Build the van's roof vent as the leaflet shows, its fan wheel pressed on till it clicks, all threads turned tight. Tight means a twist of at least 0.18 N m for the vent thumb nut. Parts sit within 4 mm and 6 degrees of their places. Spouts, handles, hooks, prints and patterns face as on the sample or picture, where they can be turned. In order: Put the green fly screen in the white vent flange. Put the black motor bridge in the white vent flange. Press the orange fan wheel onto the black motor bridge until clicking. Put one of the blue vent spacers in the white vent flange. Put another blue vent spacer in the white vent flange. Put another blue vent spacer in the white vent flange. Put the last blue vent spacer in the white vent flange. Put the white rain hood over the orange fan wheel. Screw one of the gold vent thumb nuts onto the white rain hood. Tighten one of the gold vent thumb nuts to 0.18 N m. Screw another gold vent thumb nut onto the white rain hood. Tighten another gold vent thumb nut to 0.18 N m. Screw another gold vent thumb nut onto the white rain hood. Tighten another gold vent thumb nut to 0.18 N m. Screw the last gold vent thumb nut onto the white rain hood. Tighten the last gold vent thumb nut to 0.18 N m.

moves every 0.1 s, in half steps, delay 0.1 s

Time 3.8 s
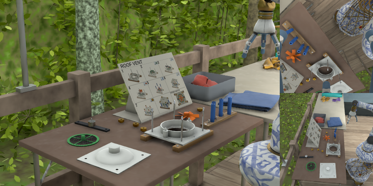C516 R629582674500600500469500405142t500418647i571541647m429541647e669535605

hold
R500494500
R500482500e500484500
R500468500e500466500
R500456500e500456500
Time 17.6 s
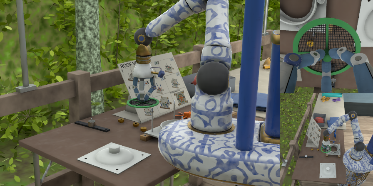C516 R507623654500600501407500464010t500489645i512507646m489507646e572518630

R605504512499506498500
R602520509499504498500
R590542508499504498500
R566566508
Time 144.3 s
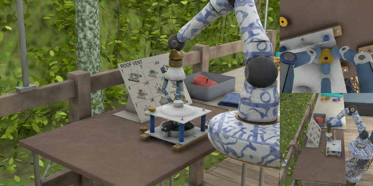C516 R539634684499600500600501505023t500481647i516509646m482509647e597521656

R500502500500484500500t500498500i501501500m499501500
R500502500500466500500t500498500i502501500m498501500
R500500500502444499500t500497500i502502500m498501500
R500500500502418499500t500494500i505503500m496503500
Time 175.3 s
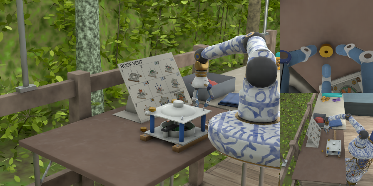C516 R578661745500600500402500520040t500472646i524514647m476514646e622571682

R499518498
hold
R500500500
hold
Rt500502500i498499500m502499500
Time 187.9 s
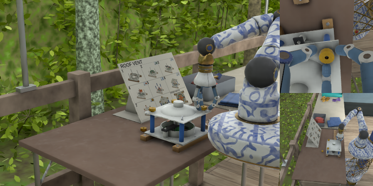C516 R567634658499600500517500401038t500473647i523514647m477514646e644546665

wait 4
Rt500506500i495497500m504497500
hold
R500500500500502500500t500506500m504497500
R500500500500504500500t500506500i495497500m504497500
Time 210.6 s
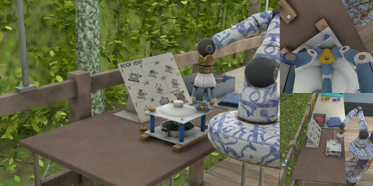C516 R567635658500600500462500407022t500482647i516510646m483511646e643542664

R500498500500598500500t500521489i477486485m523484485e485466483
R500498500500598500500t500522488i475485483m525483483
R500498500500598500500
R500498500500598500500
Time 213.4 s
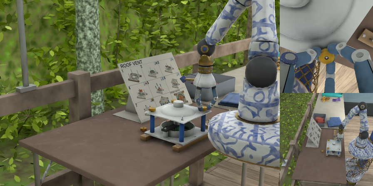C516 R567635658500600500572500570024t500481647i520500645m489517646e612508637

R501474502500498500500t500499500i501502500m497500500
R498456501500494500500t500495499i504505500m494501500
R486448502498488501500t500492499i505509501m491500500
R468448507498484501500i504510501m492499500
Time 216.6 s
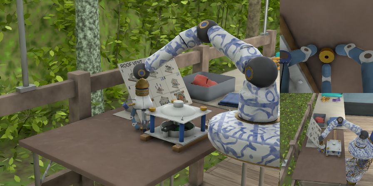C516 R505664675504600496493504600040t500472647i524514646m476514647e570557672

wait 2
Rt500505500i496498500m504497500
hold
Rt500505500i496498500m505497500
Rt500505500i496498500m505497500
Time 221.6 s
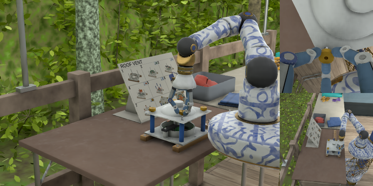C516 R542630630496600496600504496022t500481646i517510646m483509647e610550677

R500510500
R498506501
hold
hold
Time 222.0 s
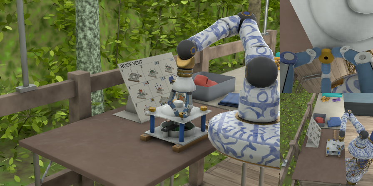C516 R541632630496600496600504497022t500481646i517510646m483509647e609549677

hold
R500502500500504500500
R500506500500510500500
R500508500500522500500
R500506500499534498500
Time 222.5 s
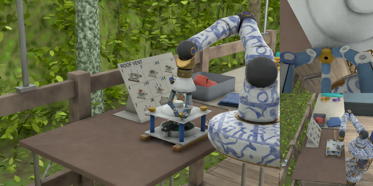C516 R541633630496600496600504493022t500481646i517510646m483509647e609549677

R500502500499554498500
R500502500498574496500e497476488
R500500500498592496500
R498500501496602497500
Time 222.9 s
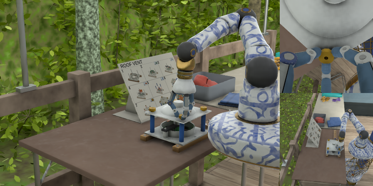C516 R542634630496600497589502455022t500481646i517510646m483509647e608545675

R498500501496606497500e494462478
R501500502496608497500
R500500500498606496500
R500500500497606495500
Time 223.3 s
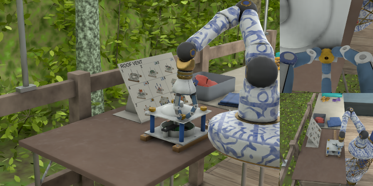C516 R542634630496600497531498405022t500482646i517510646m484510647e607536670

R498500501496606497500e490462469
R498500501496606497500
R500500500496606497500
R500500500498608496500
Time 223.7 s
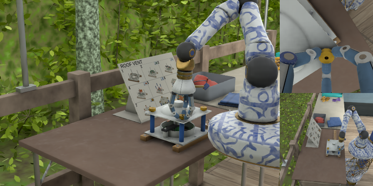C516 R542634630497600498453497412022t500481646i518509646m484510646e604527662

R500500500498606496500
R498500501497608499500
R500500500497608499500i486495493
R500500500497606499500
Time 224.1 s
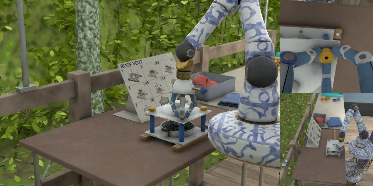C516 R542634630498600498404498474022t500481646i518509646m484509646e600517652

R498500501499606498500
R500498500499608498500
R500498500497606499500
R500500500497606499500
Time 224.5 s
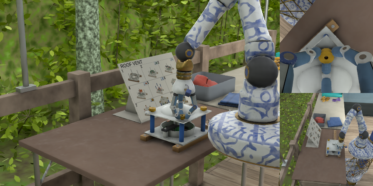C516 R542634630499600499415499552022t500481646i517510646m484509646e595510641

R498500501499606498500
R498498501499606498500
R500498500500604500500
R500498500500606500500
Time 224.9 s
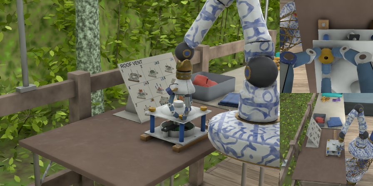C516 R542634630499600499479501598022t500481646i517510646m484509646e592507632

R498498501500608500500e493496481
R498498501500606500500e497500495
R500498500500606500500e498500496
R500500500502600499500i488494494
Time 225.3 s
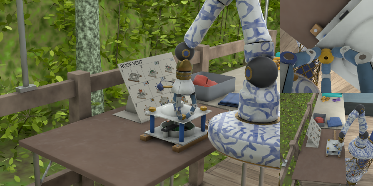C516 R542634630499600499555501583022t500481646i517510646m483509646e590506628

R498498501502562499500
R498498501500522500500
hold
hold
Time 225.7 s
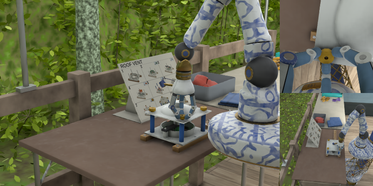C516 R542634630500600500588500548022t500481646i517510646m483509646e589505626

Rt500505498i494497497m507495496
R500498500500496500500t500499500i499500500m501500500
R500498500500490500500i501500500m499500500
R500500500500482500500t500498500i501501500m499500500
R500500500500464500500t500498500i502501500m499501500
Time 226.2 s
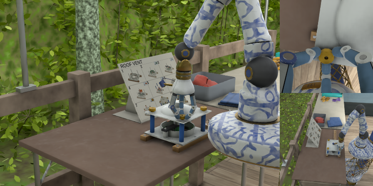C516 R542634630500600500587501550025t500480646i518511646m482510647e589505627

R500500500502444499500t500497500i503501500m498501500
R501500502502422499500t500495500i504502500m495504499
R501500502500404500500i504502500
R500500500500398500500t500497500m497503500
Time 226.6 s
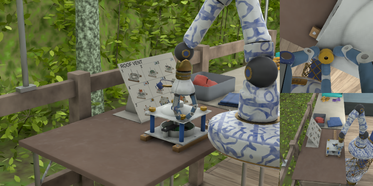C516 R542634630500600500560500580031t500476646i520512646m479511647e590506630

R502500499500398500500
R500500500500398500500
R500500500499398498500t500499500
R500500500500396500500
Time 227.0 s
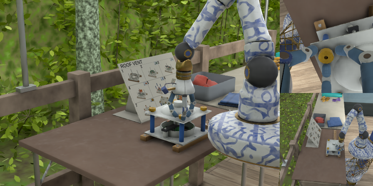C516 R542634630499600500486500599038t500474646i523513646m476514647e594509638

R500500500500396500500
R500500500500398500500
R500500500500398500500
R500498500502396499500
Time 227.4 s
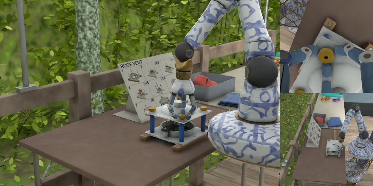C516 R542634630500600500420500560039t500473646i523513646m476514647e598515649

R500498500502396499500
R500500500500398500500
R500500500499398498500
R500500500501398497500
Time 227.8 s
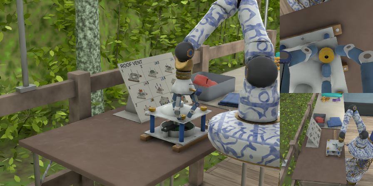C516 R542634630499600500401499486039t500473646i523513646m476514647e601523659

R500500500502398499500
R500500500500398500500e510542535
R502500499500398500500
R500500500500398500500
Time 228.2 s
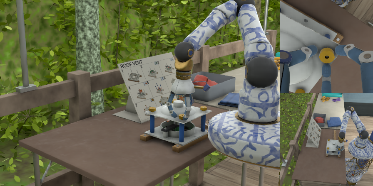C516 R542634630500600500440500420039t500473646i523513646m476514647e603532667

R499500498500396500500e502542528
R499500498500396500500
R500500500502398499500
R500500500502398499500e499538521
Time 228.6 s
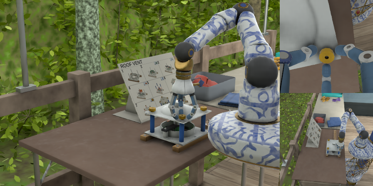C516 R542634630500600499513499401039t500473646i523513646m476514647e604541673

R500500500500404500500
R500500500500440500500
R502500499500478500500
hold
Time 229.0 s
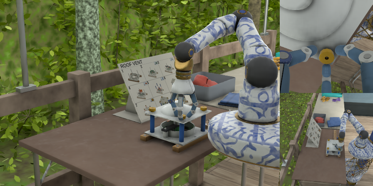C516 R542634630500600500570500429039t500473646i523513646m476514647e604547676

R500498500
Rt500502500i498499500m503498500
Rt500504500i496498500m505497500
R500500500500502500500t500504500
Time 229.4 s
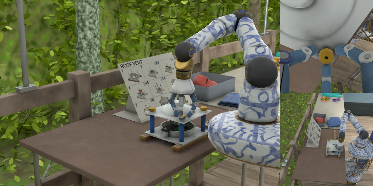C516 R542633630500600500571500430038t500473646i523513646m477514647e604547676

R500500500500504500500t500504500i496498500m505497500
R500500500500504500500t500504500i496498500m505497500
R500500500500508500500t500504500i496498500m505497500
R500500500500516500500t500504500i496498500m500500499
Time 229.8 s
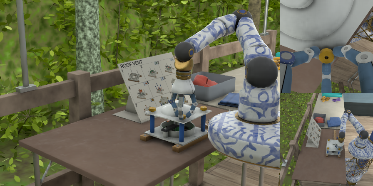C516 R542634630500600500570500428027t500478646i518511646m482511647e604547676

R500500500500532500500t500501500i499499500m503498499
R500500500500550500500t500504498i494497497m508494496e499486494
R500500500500574500500t500507497i490495495m512492495
R500500500500594500500
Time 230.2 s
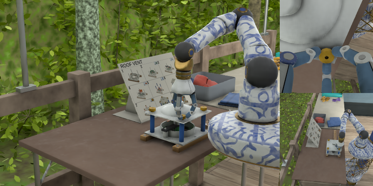C516 R542634630500600500551500414024t500480647i517510647m483511647e604545675

R500500500500602500500t500507497i490496495e499466479
R501500502500602500500t500508496i488495494m511491493
R501500502500604500500t500509496i487495494m512491493
R500500500500604500500t500509496i486494493m513490492e494462474
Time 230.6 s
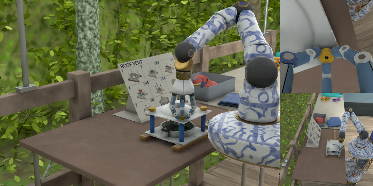C516 R542634630500600500480500402023t500481646i517509646m484510647e604537670

R500500500500604500500
R500500500498604501500i486495493m513490493
R500498500500602500500
R501498502500602500500e492462464
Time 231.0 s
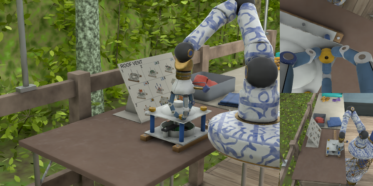C516 R542634630500600500416500446022t500480646i517509646m484510646e602528663

R501500502500604500500
R501500502500604500500
R500500500500604500500
R500500500501604502500
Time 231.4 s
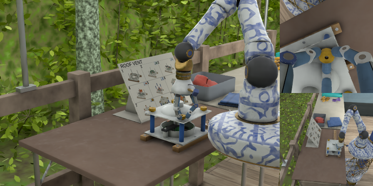C516 R542634630500600500402500520022t500481646i517509646m484510646e599519654

R501500502501604502500
R501500502498604501500
R501498502498602501500
R500498500500602500500t500510496i485496494m512490493
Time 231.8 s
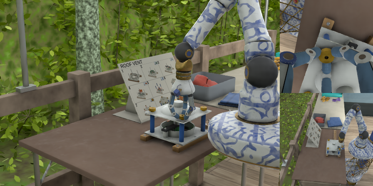C516 R542634630500600500446500584022t500480646i517509646m484510646e596512643

R500500500500604500500
R501500502500604500500
R500500500500602500500
R500500500500602500500
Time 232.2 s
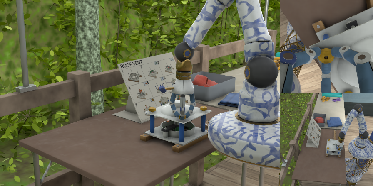C516 R542634630500600500522500598022t500480646i516509646m484509647e592508634

R500500500500604500500
R500500500500596500500
R500498500501560502500
Ri488495494m514492493
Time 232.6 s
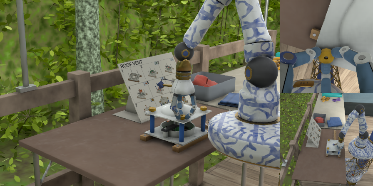C516 R542634630500600499583500556022t500480646i515510646m483509647e590506628

Rt500508496i490496495m512493494
R500500500500500500500t500507497i492497496m510494495
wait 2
Rt500505498i493497497m508496497
R500500500500496500500t500502499i498499499m503498499
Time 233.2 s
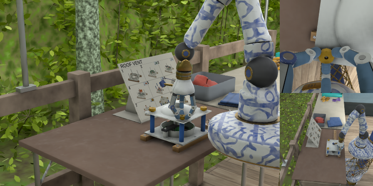C516 R542634630499600500588501548023t500480646i516510646m483509647e589505627

R500500500500492500500t500499500i501500500m499500500
R501500502500486500500t500499500i501501500m499500500
R501500502500466500500t500498500i502501500m499501500
R502500499500442500500t500498500i502501500m498502500
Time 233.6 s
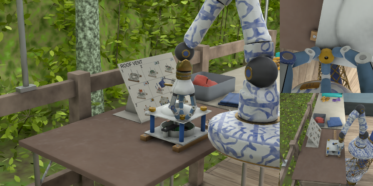C516 R542634630499600500585501553026t500479646i517511646m481509647e590505627

R502500499502420499500t500495500i505503500m495504499
R500500500502404499500i505502500m496504499
R498500501500400500500
R501500502500398500500
